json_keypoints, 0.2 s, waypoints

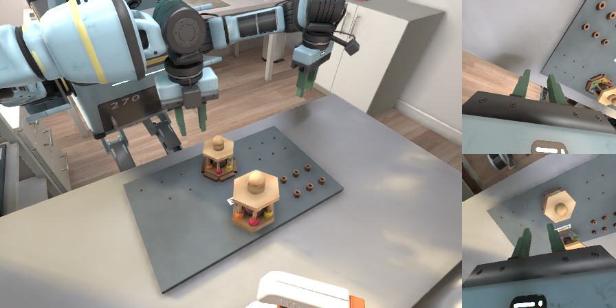R 457 -6 180, 1 0 -100, 30 95 0, 33. L 487 333 167, -1 0 -100, 14 -99 0, 35. Base. Camera 850 -209 531, -56 44 -71, 62 79 1
{"right": {"points": [456.1, -6.8, 299.9, 448.8, -31.9, 179.8, 464.7, 18.9, 180.0]}, "left": {"points": [487.7, 333.2, 286.6, 490.9, 306.0, 166.5, 483.3, 360.5, 166.6]}, "base": [0.0, 0.0, 0.000]}

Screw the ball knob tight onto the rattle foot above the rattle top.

{"right": {"points": [449.1, -50.5, 302.6, 441.5, -75.7, 182.6, 457.2, -25.3, 182.6]}, "left": {"points": [488.1, 333.6, 286.4, 491.1, 306.3, 166.4, 483.5, 360.7, 166.4]}, "base": [0.0, 0.1, 0.000]}
